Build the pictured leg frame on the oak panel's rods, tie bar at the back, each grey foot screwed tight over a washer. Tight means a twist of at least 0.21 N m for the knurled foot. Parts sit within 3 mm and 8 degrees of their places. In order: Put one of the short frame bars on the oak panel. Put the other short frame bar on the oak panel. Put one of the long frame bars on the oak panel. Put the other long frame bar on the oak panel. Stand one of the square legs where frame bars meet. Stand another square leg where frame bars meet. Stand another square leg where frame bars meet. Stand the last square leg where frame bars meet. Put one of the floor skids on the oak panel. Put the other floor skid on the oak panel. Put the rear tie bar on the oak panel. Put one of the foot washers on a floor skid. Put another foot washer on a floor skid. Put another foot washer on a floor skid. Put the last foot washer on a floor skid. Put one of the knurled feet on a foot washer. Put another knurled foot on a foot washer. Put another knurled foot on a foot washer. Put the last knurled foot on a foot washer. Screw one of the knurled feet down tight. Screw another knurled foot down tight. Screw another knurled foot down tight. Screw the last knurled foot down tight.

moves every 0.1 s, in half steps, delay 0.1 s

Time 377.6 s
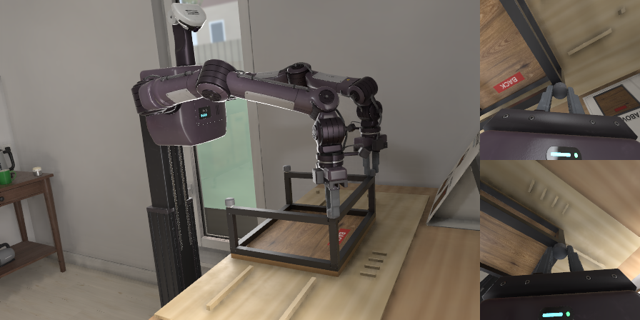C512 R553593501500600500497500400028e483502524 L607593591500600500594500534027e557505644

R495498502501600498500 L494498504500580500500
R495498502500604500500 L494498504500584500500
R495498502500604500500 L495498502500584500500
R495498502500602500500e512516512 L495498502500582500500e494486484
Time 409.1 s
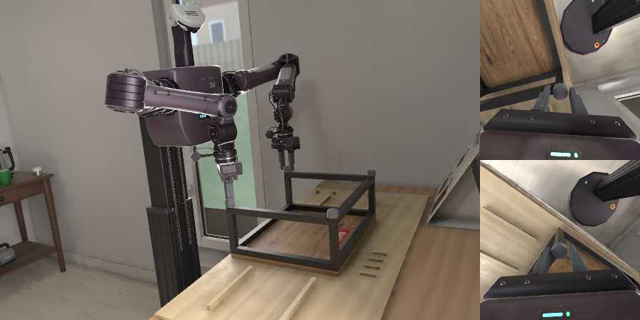C512 R485593543500600501467499594036e430502499 L539594632500600500424500565036e554496698

R499498502501398498500 L497500501500398500500
R497500501500398500500e504494502 L499500502500398500500e501504498
R497498501500398500500 L499498502501396498500
R497498501500398500500 L497498501501396498500
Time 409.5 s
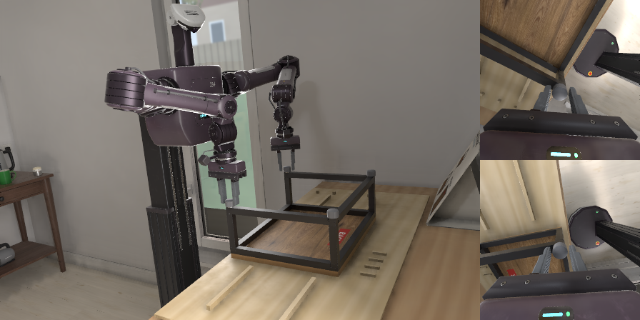C512 R484593543499600501410499543036e430501499 L539594632500600500400500492036e554497698

R497498501500398500500e504492500 L497500501500398500500
R497500501500398500500 L499500502500398500500
R499500502500398500500 L499498502500398500500e500502500
R499498502501396498500e502490501 L497498501500398500500
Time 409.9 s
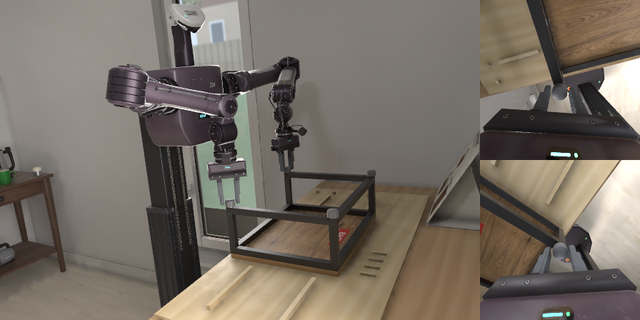C512 R484593542499600500406499467036e431499499 L539594632500600500436500423036e554499699

R497498501501396498500 L497498501500398500500
R497500501500398500500 L497500501500398500500
R497500501500398500500e509492504 L497500501501398498500
R497498501500398500500 L499498502501398498500e502502496
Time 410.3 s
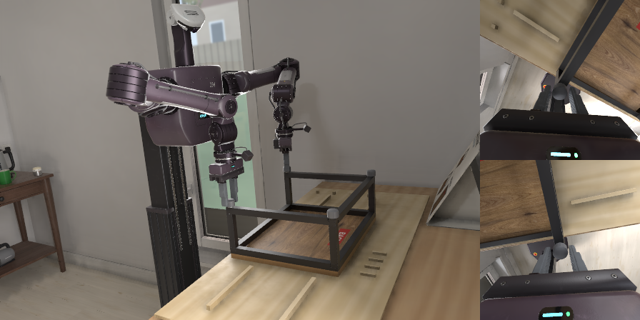C512 R484593543499600500457500410036e432497500 L539594632500600500509500400036e554500699

R497498501501398498500 L499498502500398500500
R499498502501398498500 L497498501500398500500
R497500501500398500500 L497500501500398500500e502504496
R497500501500398500500 L497500501500398500500
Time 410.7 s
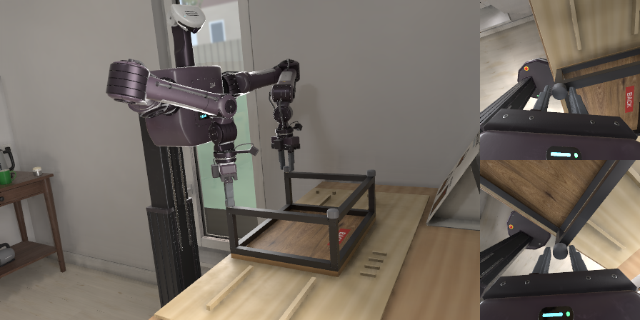C512 R484593543500600500533500406036e432496500 L539594632500600500576500436036e554501700

R499498502500398500500e507486503 L499498502500398500500
R499498502500398500500 L497498501500398500500
R499498502500398500500 L497500501500398500500e502502496
R497500501501398498500 L499500502500396500500
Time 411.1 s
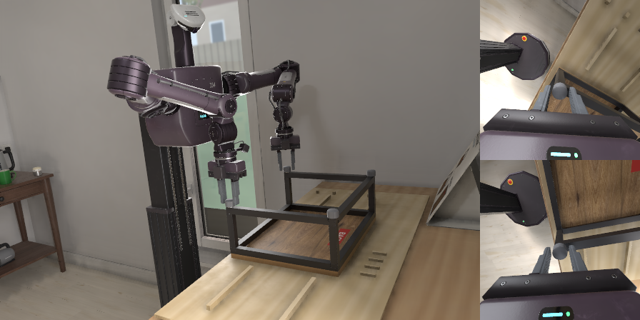C512 R484593543500600499590500457036e433494500 L539594632500600500600500508036e554502700

R498498499501398498500 L500498500500398500500
R498498499500420500500e505490503 L497498501500422500500
R497500501500462500500 L497500501500462500500
hold
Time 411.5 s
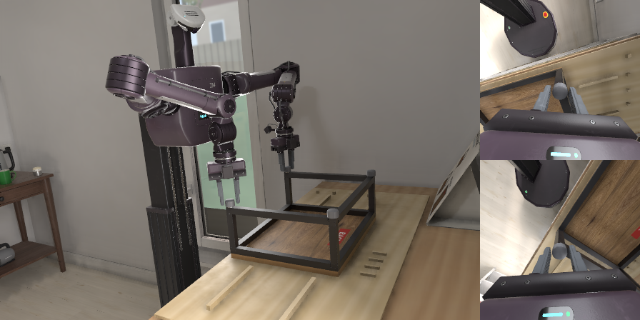C512 R484593542500600500598500520036e432493501 L539594632500600500575500567036e554503700

hold
R497498501500500500489 L497498501500500500489
hold
hold
hold
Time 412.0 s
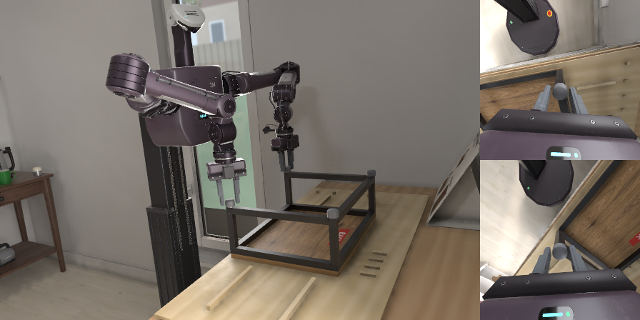C512 R484593542500600500598500521036e432493501 L539594632500600500573500568035e554503700

hold
hold
R499498502500524500500 L497498501500524500496
R499498502500566500500 L497498501500566500500
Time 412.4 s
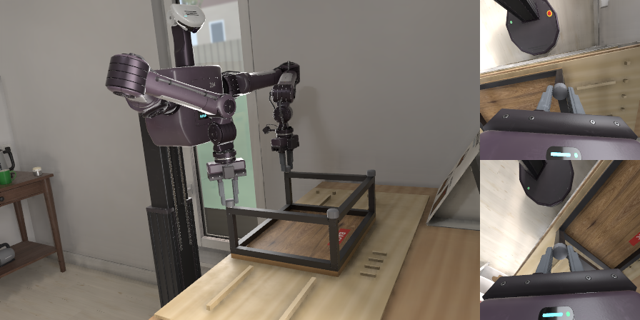C512 R484593542500600500598500519028e432493501 L539594632500600500575500566028e554503700

R499498502500594500500 L497498501500594500500e502492501
R499498502500602500500 L497498501500602500500
R499498502500602500500e506502501 L497498501500602500500
R499498502500602500500 L497498501499602502500
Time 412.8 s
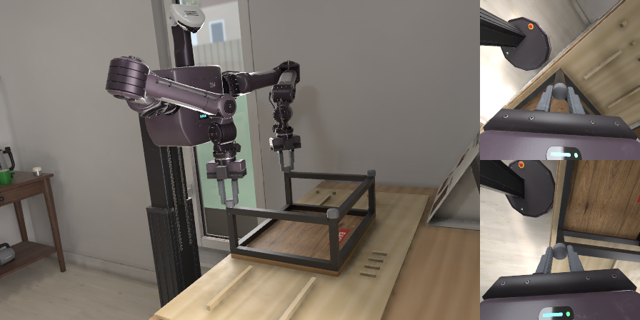C512 R484593542500600500587500451028e432495500 L539594632500600500600500502028e554502700

R497498501500602500500 L497498501499602502500e500490496
R497498501500602500500 L497498501500602500500
R497498501500604500500 L497498501500602500500
R497498501500604500500e505504503 L497498501500602500500
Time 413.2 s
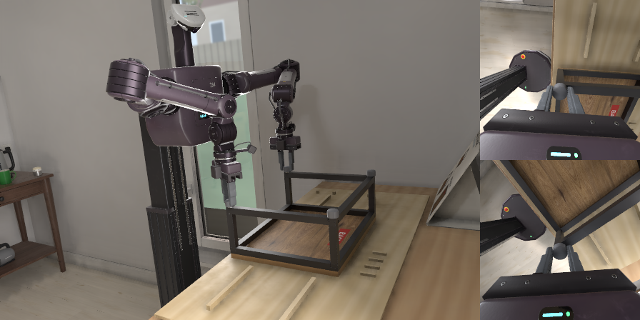C512 R484593542500600500527500404028e431497500 L539594632500600500572500431028e554501699

R497498503500602500500 L497498501500602500500e502490496
R498498504500602500500 L497498501500602500500
R498498504500602500500 L497498501500602500500
R498498504500602500500 L498498499500602500500e502492496
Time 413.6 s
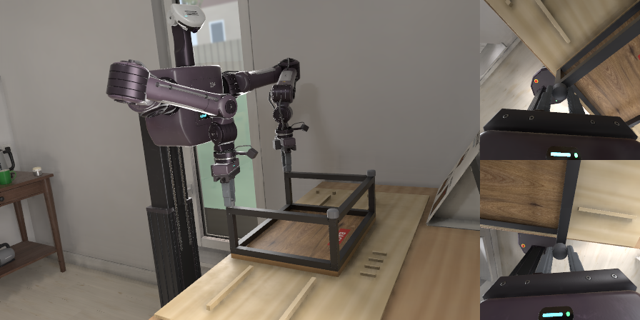C512 R484593542499600500451500413028e431498499 L539594632500600500503500400028e554500699

R498498504500604500500 L498498499500602500500
R498498504500604500500e499504497 L498498499500604500500
R498498504500602500500 L498498499499604502500
R498498504500602500500 L498498499499602502500e501490494
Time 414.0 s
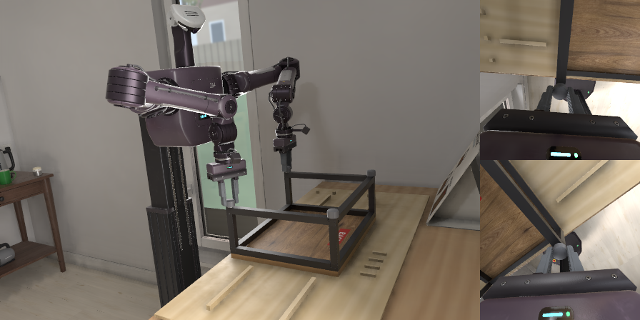C512 R484593542500600500404500473028e431500499 L539594632500600500431500428028e554498698

R498498504500602500500 L498498499498602499500
R498498504500602500500e499502497 L498498499498602499500
R498498504501602498500 L498498499499602502500
R500498504501604498500 L498498499499602502500
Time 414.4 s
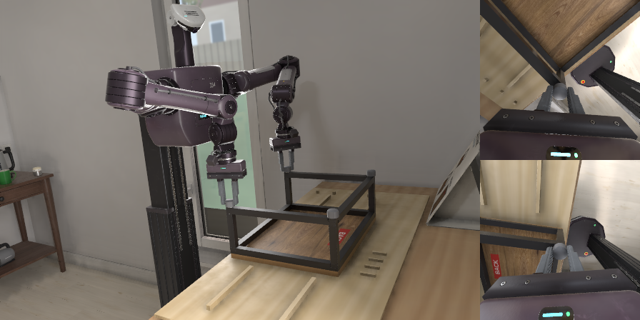C512 R484594542500600500413500549028e430501499 L539594632500600501400500497028e554497698

R500498504500602500500e503504499 L498498499500602500500e502490496
R500498504500602500500 L498496499499602502500
R501498503500602500500 L498496499499602502500
R501498503501604498500e500502500 L498496499499602502500e500488496
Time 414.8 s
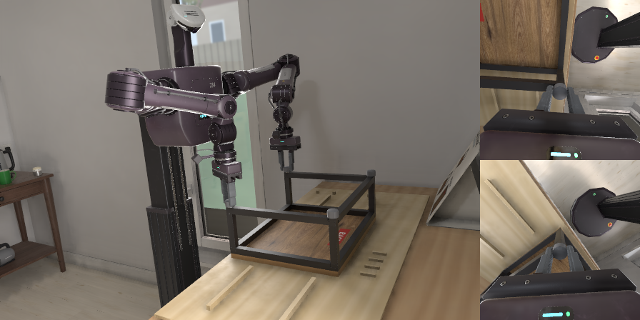C512 R484594542500600500473500596028e430503499 L539594632500600501427500568028e554495698

R501498503501604498500 L498496499498604499500
R501496503501602498500 L498496499498602499500
R499496502500578500500 L498496499500578500500
R499496502500538500500 L497496501500538500500
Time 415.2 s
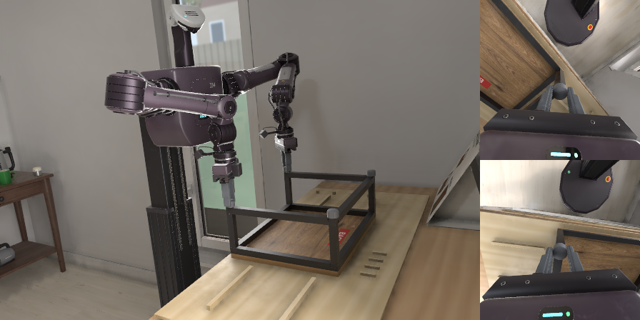C512 R484594542500600500547500588028e430504499 L539594632500600500494500600028e554494697

hold
hold
R499496502501500498508 L497496501500500500510
L497496501500500500508
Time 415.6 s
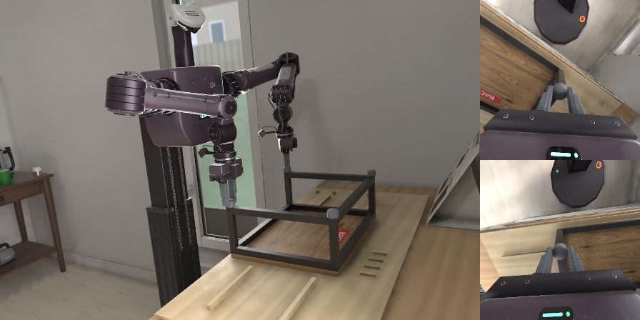C512 R484594542500600500555500583028e429504499 L539594632500600500504500600028e554494697

hold
hold
hold
R497500501
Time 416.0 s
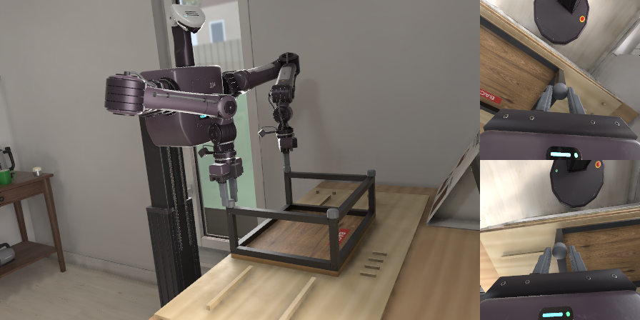C512 R484593543501600500555499583036e429504499 L539594632500600500504500600036e554494697

R497500501500492500500 L499500502500492500500e500494496
R497500501500456500500e506492501 L499500502500456500500e501498498
R499500502500418500500 L497500501500418500500
R499498502500400500500 L497500501500402500500
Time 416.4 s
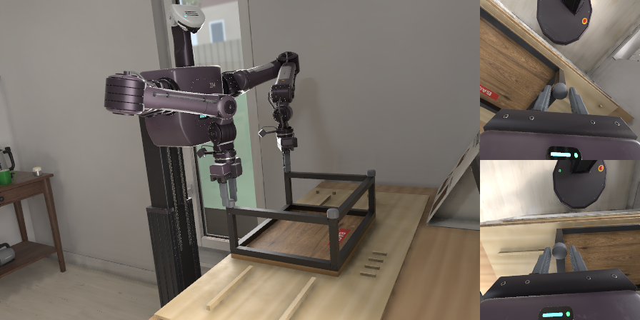C512 R484593542501600500535499594036e430503499 L539593632500600500480500598036e554494697

R497498501500398500500 L499498502500398500500e501508503
R497498501498398499500e507490503 L499498502500398500500
R497500501498398499500 L497498501500398500500e501504498
R497498501500398500500 L497500501500398500500
